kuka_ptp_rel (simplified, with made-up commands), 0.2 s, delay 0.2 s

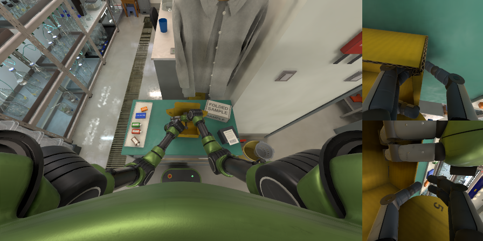R joints -17 10 70 18 -61 -88, 534 64 97, 6 87 -49, -29 48 83, 11, tips 0 -10 142, 12 18 147, -12 18 147. L joints -30 4 74 -37 -84 -51, 483 68 23, 27 -11 -96, 7 99 -10, 3, tips 0 10 142, 12 -11 144, -12 -11 146. Torso joints 841. Base. Head 0 63. Camera 96 0 967, 45 0 -89, 0 -100 0

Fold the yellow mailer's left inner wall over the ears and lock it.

R: PTP_REL {A1 0.05, A2 0.02, A3 -0.17, A4 0.05, A5 0.12, A6 -0.11}
R: GRIP(27.0)
R: SET_thumb({thumb_x 0.0, thumb_y -4.8, thumb_z 0.8})
L: GRIP(0.0)
